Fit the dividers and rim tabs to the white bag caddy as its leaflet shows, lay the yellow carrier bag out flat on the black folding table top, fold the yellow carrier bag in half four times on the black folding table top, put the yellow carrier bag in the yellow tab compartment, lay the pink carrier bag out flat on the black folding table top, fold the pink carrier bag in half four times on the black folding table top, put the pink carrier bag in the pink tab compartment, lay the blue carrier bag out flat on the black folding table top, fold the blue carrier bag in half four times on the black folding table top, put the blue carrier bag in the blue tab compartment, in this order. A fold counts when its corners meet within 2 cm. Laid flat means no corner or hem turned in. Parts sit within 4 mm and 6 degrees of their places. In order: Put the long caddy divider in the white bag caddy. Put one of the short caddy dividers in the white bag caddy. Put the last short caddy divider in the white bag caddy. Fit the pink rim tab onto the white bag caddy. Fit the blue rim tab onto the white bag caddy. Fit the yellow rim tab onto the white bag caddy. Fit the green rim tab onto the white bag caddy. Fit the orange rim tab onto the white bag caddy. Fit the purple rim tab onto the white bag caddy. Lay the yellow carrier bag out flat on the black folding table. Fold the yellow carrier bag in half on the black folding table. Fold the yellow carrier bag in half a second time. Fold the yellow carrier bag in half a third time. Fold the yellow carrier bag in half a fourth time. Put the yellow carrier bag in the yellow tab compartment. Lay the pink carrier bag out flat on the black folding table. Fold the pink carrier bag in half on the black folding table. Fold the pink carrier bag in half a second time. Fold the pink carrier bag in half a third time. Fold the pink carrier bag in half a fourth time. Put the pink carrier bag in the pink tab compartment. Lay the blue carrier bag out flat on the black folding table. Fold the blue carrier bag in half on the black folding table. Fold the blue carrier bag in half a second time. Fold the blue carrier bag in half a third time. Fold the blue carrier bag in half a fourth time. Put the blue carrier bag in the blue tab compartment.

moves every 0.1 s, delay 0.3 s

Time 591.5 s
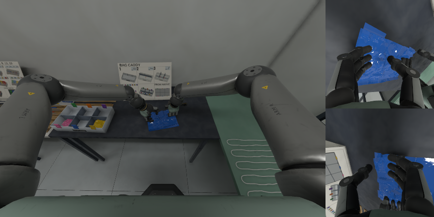C548 R512658388490590542522543412036t500473645i523527647m500527647r477527647e570549324 L481659374535590524575457550037t500528645i523473647m500473647r477473647e405553315 E500549

R491501500500486501500 L501501487500487500500i500500499m500500501
R490500500500487501500 L501501487500487500500m500500501r500499500
R490500499500487500500m500501500r500502500 L501500487499486501500m500500501r500499500
R490500499500486500500 L502500487499486500500m500499500r500499500
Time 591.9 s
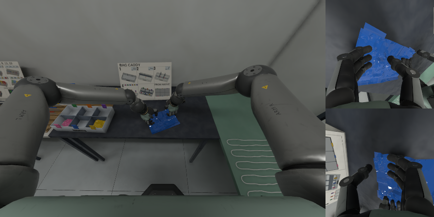C548 R508658389481591538542542419036t500473645i523526647m500526647r477525647e570549324 L481659368529590531561457566037t500528645i523474647m500473647r477474647e403554314 E500549

R490500499500486500500m500501500 L503501488500486500500i500501501
R490500498501486500500m500500501 L503501488500486500500r500501500
R489500497501486500500 L504500488500486500500m500498500
R489500497500487500500 L503500488500487501500
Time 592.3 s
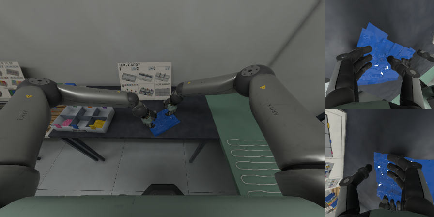C548 R503658389473591533557542429035t500473645i523525647m500526646r477525647e569549324 L481659363522591536547458578035t500528645i523474646m500475647r477474647e404555314 E500549

R488500497500487500500m500501500 L502501488500487501500i500499500r500499500
R488500496500486500500 L502501489501486500500i500498500m500498500
R486500495500486501500 L501500489500486500500
R484500494500487501500 L500501489500486500500m500497501
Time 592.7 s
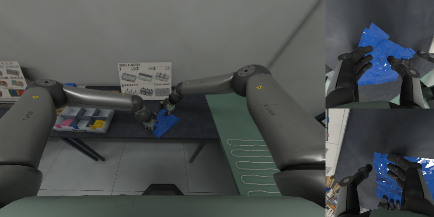C548 R498658388467591527571542443034t500473645i523525647m500525647r477525647e566549325 L483659358514591540530458586035t500528645i523476647m500475646r477475646e407557316 E500549

R483500494500487500500 L499501489500486501500i500497501r500499501
R482500494500486500500 L499501489500486501500
R482500494500486500500 L497501490500486500500
R481500493500487500500r500502501 L496501491500487500500m500497501r500498501
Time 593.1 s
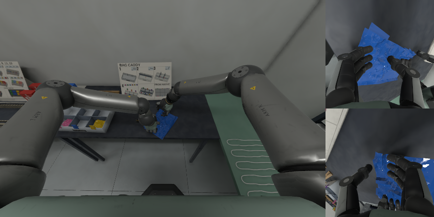C548 R492658386462591519581543459035t500473645i523525647m500525647r477525646e562549325 L483659354506591542511458590035t500528645i523476646m500475646r477475646e412560317 E500549

R480501492500487500500 L496501491500487500500
R479501491500486500500 L496501490500486501500
R479501491501487500500 L495501491500486501500i500497501m500497501
R481501491501488501500 L496501492500487500500i500497500r500497500
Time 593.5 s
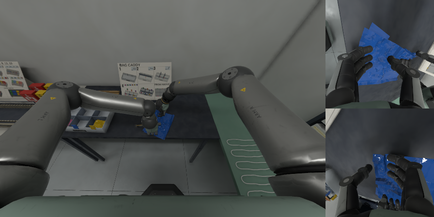C548 R485658384460591512587542474035t500473645i523525647m500525647r477526646e555550325 L482659351498591542494458590035t500528645i523475646m500475646r477476647e417561319 E500549

R484500492500490501500 L496501494500490500500
R489501494500493500500 L497501495500493501500i500497500
R495501497
L499501499499499500500m500497501
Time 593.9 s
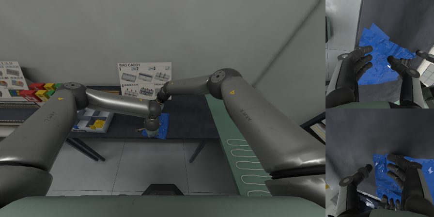C548 R476658380458591504590542493035t500473645i523525647m500525646r477525647e547552324 L480659347489590541476457587035t500528645i523475647m500475647r477475647e422563320 E500549

Rr500503501 L500501499
Rm500502501 Li500498501
hold
R500495499 L500494499t500503500i500494501m500492501r500495501e502492501
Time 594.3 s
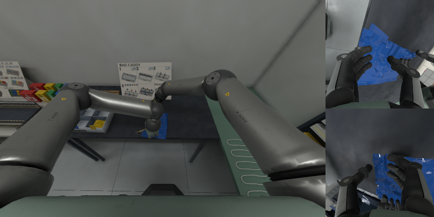C548 R472659379458591500591542501035t500473645i523525647m500525646r477525647e544552324 L479659346486590540469457585035t500528645i523474646m500475647r477474646e424563320 E500549

R500487499e504497501 L500484499t500507500i500489501m500488500r500490501e504479503
R501483499500501501500m500500499r500501500e509496501 L501480498501504499500t500510500i500490500m500489499r500490500e499473501
R504484499500501502500m500499499r500499499e511496501 L502485494501509497500t500512499i500491499m500491499r500490499e488474500
R511487497500502504500r500498499e522498502 L503490490500513495500t500513499i500491499m500492499r500490499e480483496
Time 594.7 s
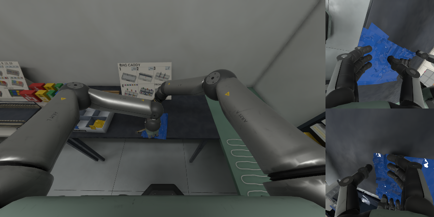C548 R472658378458591500591542501035t500473645i523525647m500526647r477525647e544552324 L479659345486591539468458585036t500528645i523474647m500474647r477474647e424562320 E500549

R522491496500504505500e539504503 L505492487500514494500t500512500i500491500m500492500r500491500e474491494
R535493495501504506500 L507493484500514494500t500508500e474497494
R545494493501504507500 L508494482500514494500i500496500e472505492
R550494492500504507500 L506497482500514494500e469511488
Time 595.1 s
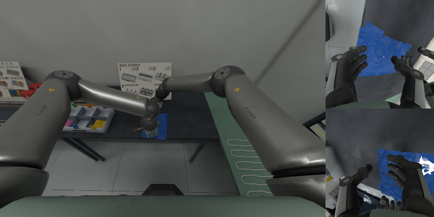C548 R474652378455589501589545499035t500473645i523525647m500526646r477526647e551549325 L480652343494591541477458588061t500539645i523461647m500461647r477461647e420552320 E500549

R552494491500504507500 L503498483501514494500e467510486
R550493491501504507500 L502501485505510496500e481509490
R544496490500504507500 L500507485511503500500e501515500
R535496491500504507500 L501513486514500501500e513522503
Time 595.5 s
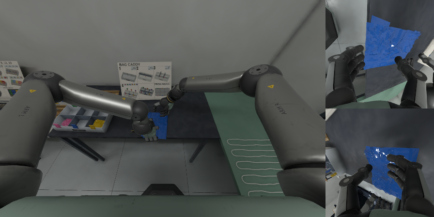C548 R489649376448585505585552495035t500473645i523525647m500526646r477526647e576548323 L483649337509591541491460591073t500546645i523455647m500455647r477455647e408552316 E500549

R524495492500503507500 L501519487516499501500e518528505
R512495493500501509500 L500525487516499501500e521532503
R504494494501498512500 L500529487516499501500e525531503
R501495494501497514500 L499523490513499501500e523521503
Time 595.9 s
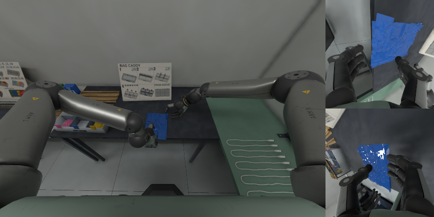C548 R511647373439578509578562489035t500473645i523525647m500526646r477526647e597549316 L483653331517584552500447585074t500547645i523454647m500455647r477455647e406560315 E500549

R501495494501497514500 L500508495
R502495493501496514500 L500501498
R501494493502496515500
R500494494502497515500
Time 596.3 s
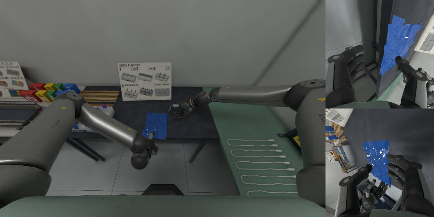C548 R514645371428569509568572490035t500473645i523525647m500526646r477526647e606553311 L484663327514572568500431573074t500547645i523454647m500455647r477455647e415572316 E500549

R500495494501497514500
R500495494501496514500
R500495494502496514500
R500495494502497514500
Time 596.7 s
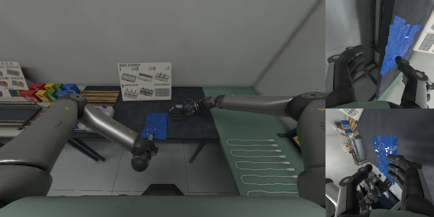C548 R515642369415552506551586495035t500473645i523525647m500526646r477526647e611561307 L483665326514570570499429571074t500547645i523454647m500455647r477455647e416572317 E500549

R500494494501497515500
R500496495501497511500
R499498497
hold
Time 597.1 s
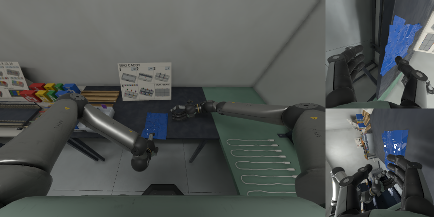C548 R515640366405530501530595499035t500473645i523525647m500526646r477526647e612570304 L483664326514570570500429571074t500547645i523454647m500455647r477455647e416572317 E500549

hold
hold
hold
hold
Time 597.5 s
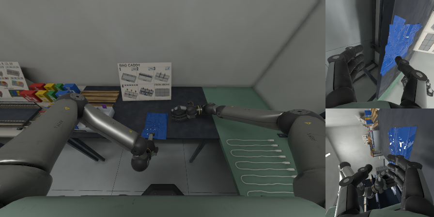C548 R515639365402521499521598500035t500473645i523525647m500526646r477526647e612575303 L483664326514570570500429571074t500547645i523454647m500455647r477455647e416572317 E500549

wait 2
R499499499t500511500i500511500m500512500r500511500
Rt500520496i500515502m500515502r500515502
Rt500526488i500515501m500515501r500515501
Rt500526486i500516500m500515500r500515500
R499499499t500524483i500516499m500516499r500516499
Rt500521482i500516499m500516499r500516499
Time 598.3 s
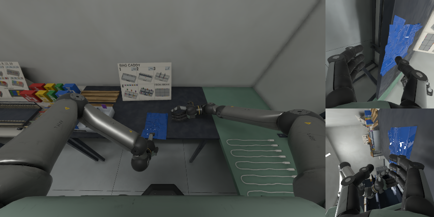C548 R515639365402521499521598500036t500480645i523533647m500534647r477533647e611575303 L483664326514570570500429571074t500547645i523454647m500455647r477455647e416572317 E500549

Rt500518484i500513499m500512499r500513499
Rt500515486i500510499m500509499r500510499
Rt500513488i500508499m500507499r500508499
Rt500510491i500506500m500506500r500506500
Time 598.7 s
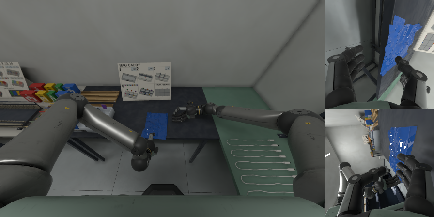C548 R515639365402521499521598500026t500508628i523551647m500552647r477551647e611575303 L483664326514570570500429571074t500547645i523454647m500455647r477455647e416572317 E500549

Ri500505500m500505500r500505500
Ri500504500m500504500
Rr500502500 L500500500
L498503506
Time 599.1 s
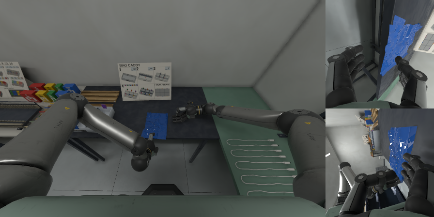C548 R515639365402521499521598500021t500522615i523561647m500561646r477561646e611575303 L483664326514570570500429571074t500547645i523454647m500455647r477455647e416572317 E500549

L496507512500499501500
L498511511
L499515504
R499499499 L499514501
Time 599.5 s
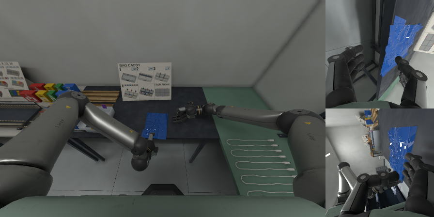C548 R515639365402521499521598500021t500527611i523566647m500565646r477566647e612575303 L483665328514570570500429571074t500547645i523454647m500455647r477455647e419569318 E500549

L500510500
L500506498
L499504498
Lt500495501
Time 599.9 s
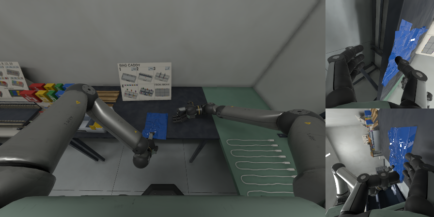C548 R515639365402521499521598500021t500527611i523566647m500565646r477566647e611575303 L482671331513570570500429570075t500548645i523454647m500455647r477455647e427565321 E500549

Lt500493501
Lt500492501
L498501499t500491501
L496501499t500490501
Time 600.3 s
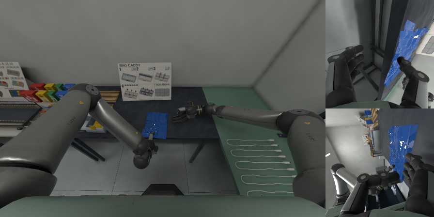C548 R515639365402521499521598500021t500527611i523566647m500565646r477566647e611575303 L482672331513569571500428570080t500552644i523454647m500455647r477455647e429565321 E500549

L495500497t500489500
L495501493t500489500
L496501491t500489500
L497502489t500489500
L498502490t500489500
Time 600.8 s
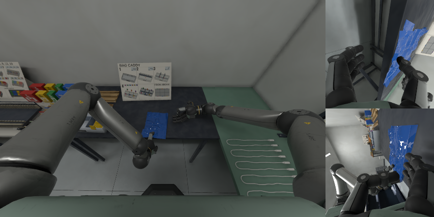C548 R515639365402521499521598500021t500527611i523566647m500565646r477566647e611575303 L482672331513569571500428570078t500551645i523454647m500455647r477455647e429564321 E500549

Lt500488500
hold
Lt500488500
hold
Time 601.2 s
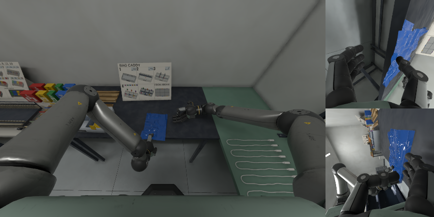C548 R515639365402521499521598500021t500527611i523566647m500565646r477566647e611575303 L481672328513569571500428570077t500549645i523454647m500455647r477455647e427566321 E500549

R492501499 L500498501t500495500i500503500m500503500r500503500
R478504500 L502489508t500498500i500506500m500506500r500506500
R470506501 L503485515t500501500i500510500m500510500r500509500
R471507501 L501488519i500511500m500511500r500511500
R479507500500501500500 L500493515i500512500m500512500r500512500
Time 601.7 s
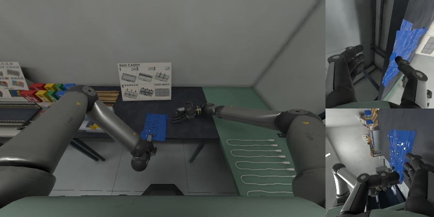C548 R512639365402521499521598500021t500527611i523566647m500565646r477566647e610575303 L481671329513570571500429570072t500546645i523455647m500456647r477456647e426566320 E500549

R487507499 L500494505i500512500m500512500r500512500
R493507499 L500494497i500512500m500512500r500512500
R497507499 L500495495i500512500m500512500r500512500
R498507499 L500495495i500513500m500512500r500512500
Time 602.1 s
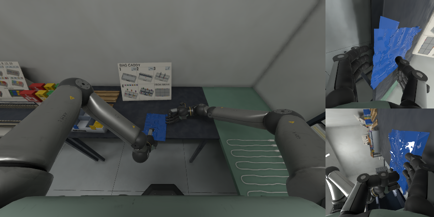C548 R502643365402521499521598500021t500527611i523566647m500565646r477566647e604579306 L482666336513570570500429571062t500547645i523468647m500468647r477468647e425559321 E500549

R498507499 L500495495t500497500i500500499m500500499r500500499
R499505499 L500496495t500493500i500499499m500498499r500498499
R500503499 L500499496t500490500i500501499m500499499r500500499
R500502499500500500500m500501500 L500501496t500490499i500503499m500502499r500503499
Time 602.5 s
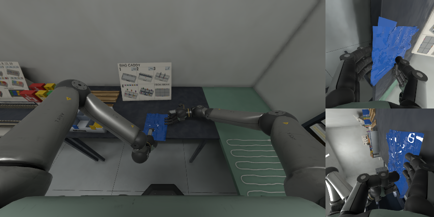C548 R500646366402521499521598500021t500527611i523566647m500565646r477566647e602582307 L482664334513570570500430571048t500548645i523479648m500482647r477482647e422560320 E500549

R500501499 Lt500499500i500501500m500500501r500500501
L500499498t500499500i500502501m500502501r500502501
Lt500497501i500504501m500503501r500504501
Lt500492500m500505500r500505500
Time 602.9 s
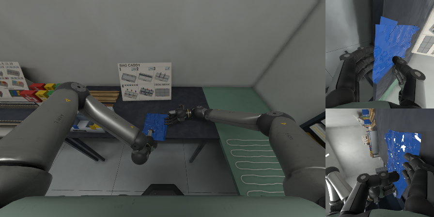C548 R500647366402520499520598500019t500527611i523564647m500564647r477564647e601583307 L482664333513570570500429571041t500539645i523480646m500480646r477481646e421562320 E500549

L500499499t500489500i500505500
Lt500488500m500503500
Lt500496500i500503500m500503501r500503500
Lt500497501i500504499m500503500
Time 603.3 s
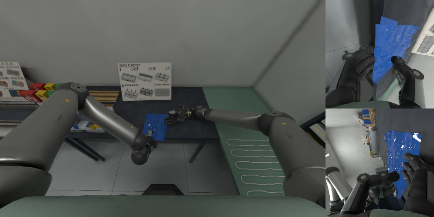C548 R500647366402520499520598500019t500527611i523564647m500564647r477564647e601583307 L482664333513570570500429571034t500535645i523483647m500483647r477484647e420563320 E500549

Lt500497501m500503499
Li500502500m500504499r500503500
Lt500496501m500504499r500503500
Lt500495501i500502501
Lt500495500i500503500m500503500
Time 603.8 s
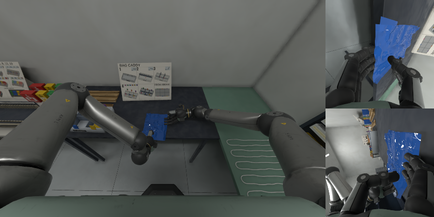C548 R500647366402520499520598500019t500527611i523564647m500564647r477564647e601583307 L482664333513570570500429571023t500528646i523487647m500487647r477487647e420563320 E500549

Lt500494500m500503500
Lt500493500i500503499m500503500
L500499500t500494499
Lt500493499i500502499m500503499
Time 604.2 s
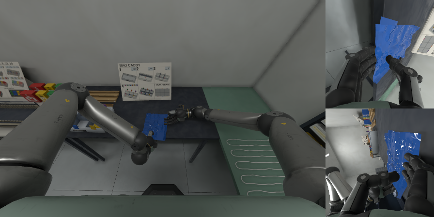C548 R500647366402520499520598500019t500527611i523564647m500564647r477564647e601583307 L482664332513570570500429571015t500523647i523488647m500491646r477490647e420563320 E500549

Lt500493498i500501499m500504498
Lt500493499i500500499m500505498
Lt500493499
Lt500495499m500505498
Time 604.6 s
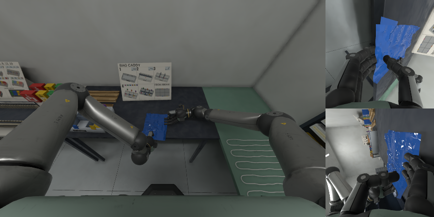C548 R500647366402520499520598500019t500527611i523564647m500564647r477564647e601583307 L482664332513570570500430571007t500517646i523489647m500492646r477490647e420563320 E500549

hold
hold
hold
hold
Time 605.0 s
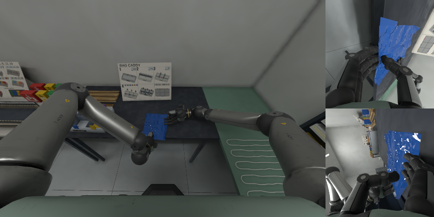C548 R500647366402520499520598500019t500527611i523564647m500564647r477564647e601583307 L482664332513570570500430571000t500510645i523489646m500492646r477490647e420563320 E500549

hold
L500492502496500500500
L500485504491501500500
L500481506489501500500e476483495
L501482508489500500500m500504498e479486495
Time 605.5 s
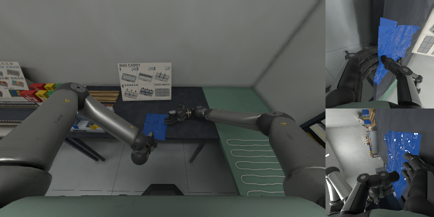C548 R500647366402520499520598500019t500527611i523564647m500564647r477564647e601583307 L482664332513570570500430571000t500510645i523489646m500492646r477490647e420563320 E500549

L500484507489500500500i500502500e486483496
L501484507488501500500
L501485508488501500500i500501500
L501485509488500500500
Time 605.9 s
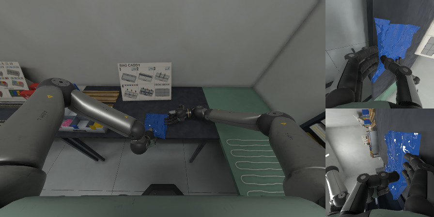C548 R500647366402520499520598500019t500527611i523564647m500564647r477564647e601583307 L482659334513579560500439580000t500510645i523488647m500492646r477490647e412557318 E500549

L500486510487500501500
L500486511486501501500
L501487513486501500500
L501488514486501500500
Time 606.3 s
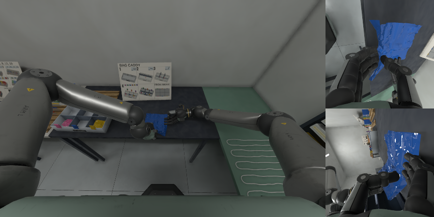C548 R500647366402520499520598500019t500527611i523564647m500564647r477564647e601583307 L482652338514589543500456590000t500510645i523489647m500492646r477490647e408548316 E500549

L501488515486501501500
L501490515487501501500
L501493515488501500500
L501495515489501500500
